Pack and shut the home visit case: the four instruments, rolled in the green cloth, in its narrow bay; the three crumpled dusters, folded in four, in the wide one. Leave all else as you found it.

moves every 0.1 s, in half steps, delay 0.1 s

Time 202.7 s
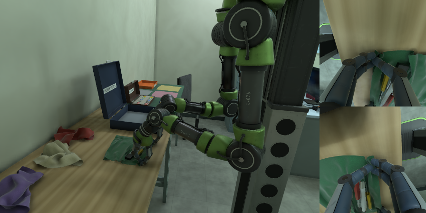C518 R497630495500600500595500468000t500493644i512504646m488503646e597581512 L486630446500600500404500529000t500507644i512498646m488498646e573581391

hold
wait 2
L500504500499500498500
R503500501499500498500 L500500500
R501496502498500494500 L497496499498500494500
R500492500498500492500 L494492500498500492500
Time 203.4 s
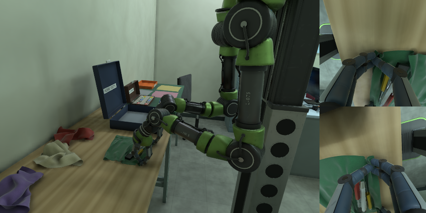C518 R497630495500600500595500468000t500493644i512504646m488503646e597581512 L486630446500600500404500529000t500507644i512498646m488498646e572581392

R498486501497500490500 L490486501497500490500
R496482499497500490500 L489480504497500490500
R494480502496500489500 L489480504496500489500
R492480501496500487500 L487480504496500487500t500472482
R488482502495500485500 L484482503498500486500
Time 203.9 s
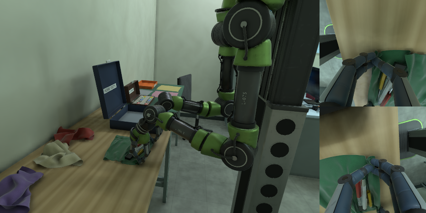C518 R496628495506600498595494468000t500493644i512504646m488502646e593581511 L484628447506600498404506529000t500506644i512498646m488499646e568582395

R486484502495500485500 L480482504497500484500
R484484503495500485500 L480484504495500485500
R485484500495500485500 L481484506495500485500
R488484502495500485500 L482484504496500487500
R490486501496500487500 L484486503496500487500
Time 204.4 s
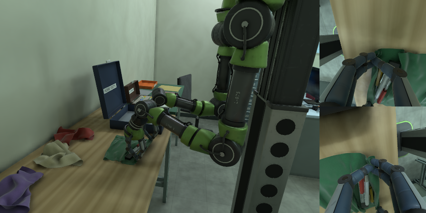C518 R494624496516599494593483469000t500493644i512504646m488502646e585582509 L480624448517598495406517528000t500506644i512498646m488499646e560582400

R492490502497500490500 L490490501497500490500
R494492500498500494500 L492492502498500492500
hold
hold
hold
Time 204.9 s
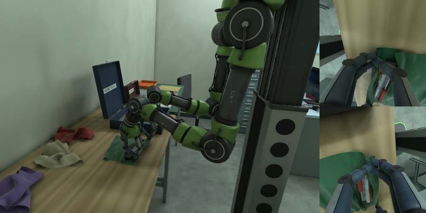C518 R492622496523597492592476469000t500493644i512504646m488502646e579582508 L478622448524597493407525528000t500506644i512498646m488499646e554582404

hold
hold
hold
hold
hold
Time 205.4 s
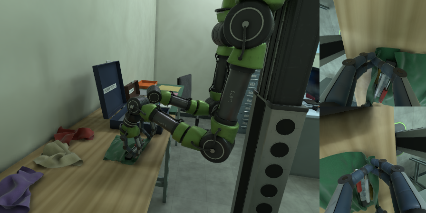C518 R492622496523597492592476469000t500493644i512504646m488502646e579582508 L478622448524597493407525528000t500506644i512498646m488499646e554582404

hold
hold
hold
hold
hold
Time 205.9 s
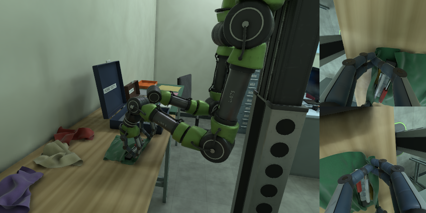C518 R492622496523597492592476469000t500493644i512504646m488502646e579582508 L478622448524597493407525528000t500506644i512498646m488499646e554582404

hold
hold
hold
hold
hold
R500498500499500498500 L500498500
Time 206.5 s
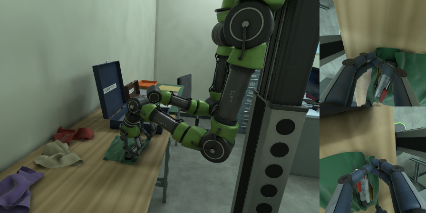C518 R492622496523597492592476469000t500493644i512504646m488502646e579582508 L478622448524597493407525528000t500506644i512498646m488499646e554582404

R498498501499500496500 L498498501499500498500
R492496501498500492500 L492496502498500494500
R489494499497500490500 L486496502497500490500
R484494501496500487500 L482494504496502487500
R481492500495500485500 L478494505495502485500
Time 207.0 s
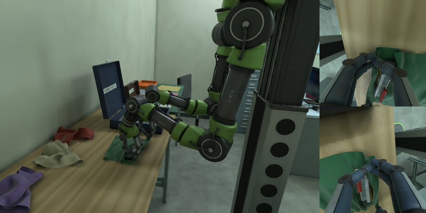C518 R490622496527596491591472469000t500493644i512504646m488502646e574582507 L476622448527596492408528528000t500506644i512498646m488499646e550581406

R480494502495500483500 L478494505495502483500
R479492500495500483500 L477494505495502483500
R477494501495500483500 L477494505495502483500t500477485m500518489
R480496502495500483500 L477496505495502483500i500518489
R480500502495500485500 L477500507495502483500
